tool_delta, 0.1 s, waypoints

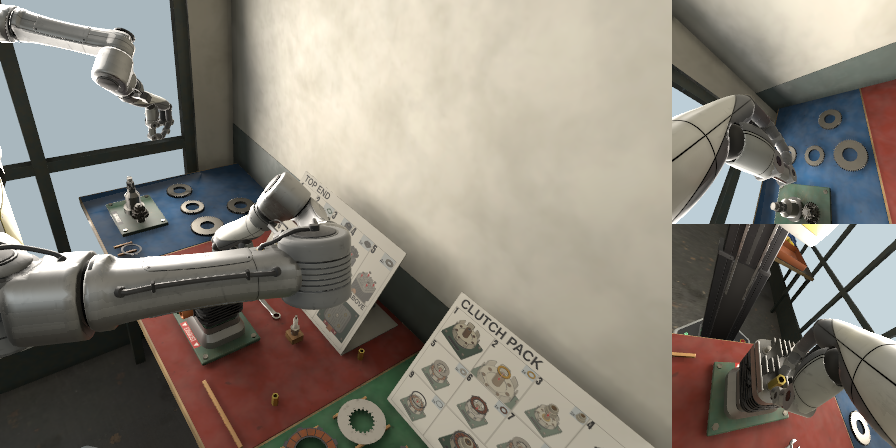R -155 712 783, 0 100 0, -100 0 -7, 8, tips 16 34 133, 17 67 134, 7 49 68, -11 47 60. L -417 588 1165, 0 100 0, -40 0 -92, 0, tips 19 -45 122, 19 -58 124, 7 -47 74, -11 -45 65. Base. Camera 1757, 6 58 82, 99 -11 0

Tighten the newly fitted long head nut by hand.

R500501500501501401499t500499501i500500501m500499506r500498506 L500500500t500498500i500502499m500500500r499501501 B500500500
